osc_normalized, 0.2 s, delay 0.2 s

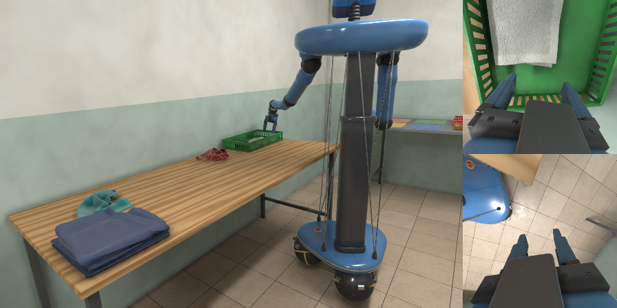R 402 -170 91, 15 4 -99, 99 -1 15, 50. L 642 446 77, -5 21 -98, 68 72 12, 86. Base. Camera -1683 546 505, 96 9 -26, 8 -100 -5

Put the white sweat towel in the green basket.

[0.000, 0.000, 0.000, 0.000, 0.000, 0.000, -0.06, 0.009, -0.011, -0.015, 0.045, -0.001, 0.048, -0.90, 0.000, 0.000, 0.000]
